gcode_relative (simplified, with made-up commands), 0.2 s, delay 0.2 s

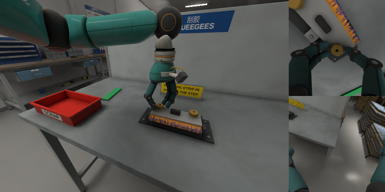R 231 -528 336, 86 34 -38, 48 -80 36, 126, tips 0 -97 130, 12 97 133, -12 97 133. L 443 220 76, -1 -1 -100, -94 35 1, 35, tips 0 27 145, 12 -26 146, -12 -25 146. Base. Head 41 27. Camera 177 61 267, 67 59 -46, 66 -75 0

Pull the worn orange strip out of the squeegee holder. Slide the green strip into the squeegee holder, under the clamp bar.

T1 G91 G1 X1.5 Y2.8 Z-1.1 A0.2 B0.5 C0.3 S126.1
T2 G91 G1 X-0.1 Y-0.2 Z2.2 A0.0 B0.0 C0.0 S36.4
T2 M100 (thumb) 0.0 2.3 0.0
T2 M100 (index) 0.0 -2.4 0.0
T2 M100 (middle) 0.0 -3.1 0.1
